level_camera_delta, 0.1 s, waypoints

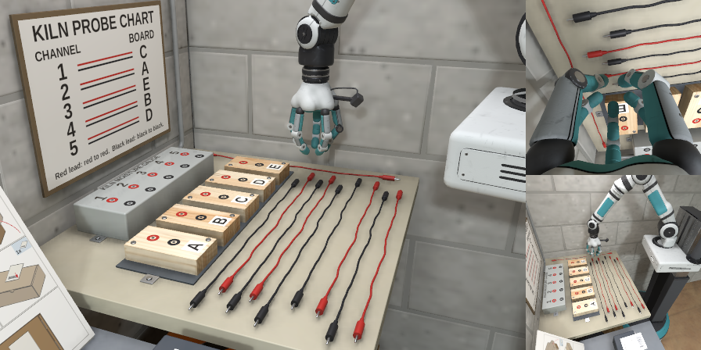R 114 372 1091, 0 100 -1, -100 0 -10, 34, tips 0 -25 147, 23 -8 147, 15 20 147, -15 20 147, -23 -8 147. Base. Camera 468, 0 38 93, 100 0 0

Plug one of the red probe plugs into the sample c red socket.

R488533537501515501499t500500500i500500500m500500500r500500500l500500500 B500500500
